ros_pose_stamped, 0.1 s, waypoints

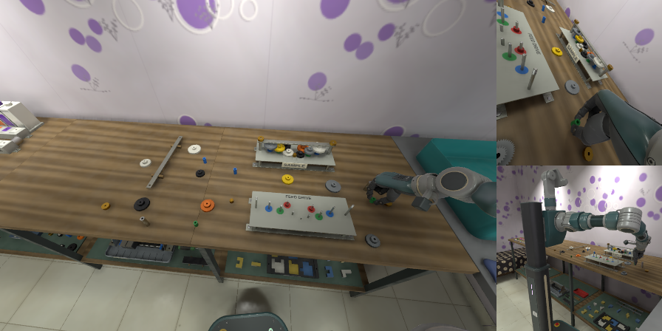R 428 -453 57, 0 1 -100, 91 42 1, 1, tips 15 35 124, 16 58 126, 6 44 67, -10 40 59, -21 40 53. Base. Camera 130 -12 592, 67 -5 -74, -7 -100 0
pose: {position: {x: 0.4280, y: -0.4531, z: 0.0571}, orientation: {x: -0.537, y: -0.844, z: -0.003, w: 0.000}}
gripper: {position: 0.0005}
thumb: {thumb_x: 0.0154, thumb_y: 0.0355, thumb_z: 0.1244}
index: {index_x: 0.0162, index_y: 0.0585, index_z: 0.1256}
middle: {middle_x: 0.0064, middle_y: 0.0436, middle_z: 0.0668}
ring: {ring_x: -0.0096, ring_y: 0.0399, ring_z: 0.0590}
little: {little_x: -0.0212, little_y: 0.0400, little_z: 0.0533}
base: {forward: 0.0000, left: 0.0000, turn_left: 0.000}

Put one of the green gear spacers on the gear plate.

pose: {position: {x: 0.4173, y: -0.4089, z: 0.1216}, orientation: {x: -0.483, y: -0.876, z: -0.004, w: 0.000}}
gripper: {position: 0.0008}
thumb: {thumb_x: 0.0162, thumb_y: 0.0446, thumb_z: 0.1214}
index: {index_x: 0.0178, index_y: 0.0495, index_z: 0.1224}
middle: {middle_x: 0.0065, middle_y: 0.0436, middle_z: 0.0632}
ring: {ring_x: -0.0097, ring_y: 0.0410, ring_z: 0.0569}
little: {little_x: -0.0213, little_y: 0.0410, little_z: 0.0509}
